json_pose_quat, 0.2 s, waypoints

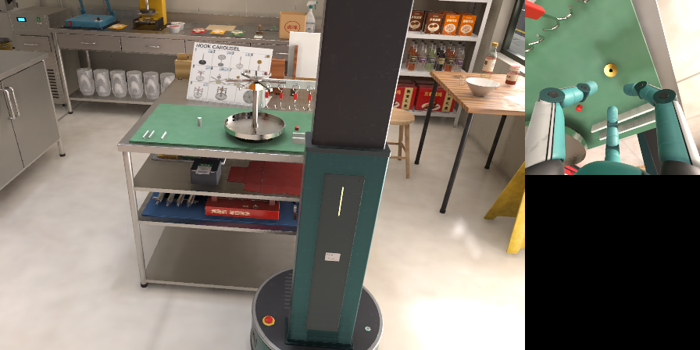R 553 -18 915, -1 1 -100, -87 -50 0, 44, tips 0 -35 152, 24 14 152, -24 14 152. Base. Camera -1245 185 1558, 87 4 -49, 7 -100 4
{"arm": {"position": [0.553, -0.018, 0.915], "rotation": [0.003, -0.865, 0.501, 0.005], "gripper": 0.044, "thumb": [0.000, -0.035, 0.152], "index": [0.024, 0.014, 0.152], "middle": [-0.024, 0.014, 0.152]}, "base": [0.000, 0.000, 0.000]}

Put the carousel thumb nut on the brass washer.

{"arm": {"position": [0.551, -0.043, 0.879], "rotation": [0.000, -0.831, 0.557, 0.003], "gripper": 0.039, "thumb": [0.000, -0.030, 0.153], "index": [0.022, 0.013, 0.152], "middle": [-0.022, 0.013, 0.152]}}
